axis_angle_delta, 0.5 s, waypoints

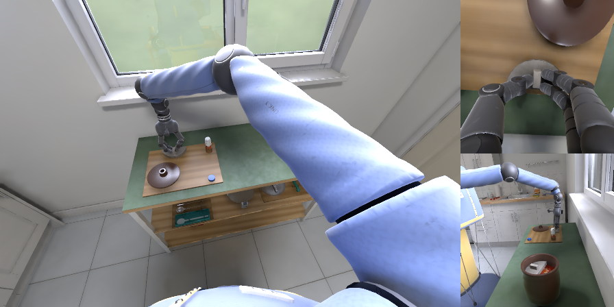R 824 283 50, -11 -1 -99, -19 98 1, 13, tips 0 -19 176, 15 17 178, -15 16 178. Camera 137 -3 711, 69 -3 -72, -4 -100 0

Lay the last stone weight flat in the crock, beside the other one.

position: 0.2 -1.1 4.0; rotation: -0.04 -0.20 0.98 2.9; gripper: 0.0; thumb: 0.0 1.7 -0.7; index: 0.0 -1.2 -0.5; middle: 0.0 -1.5 -0.6
